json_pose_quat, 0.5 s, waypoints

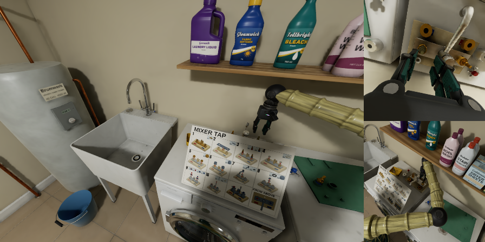R 693 -542 1006, 0 0 -100, 46 89 0, 40. Base. Camera 138 -11 1476, 83 -9 -56, -11 -99 0
{"arm": {"position": [0.693, -0.542, 1.006], "rotation": [0.002, -0.235, -0.972, -0.001], "gripper": 0.040}, "base": [0.000, 0.000, 0.000]}

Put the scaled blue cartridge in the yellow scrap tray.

{"arm": {"position": [0.694, -0.553, 0.989], "rotation": [0.002, -0.235, -0.972, 0.001]}}
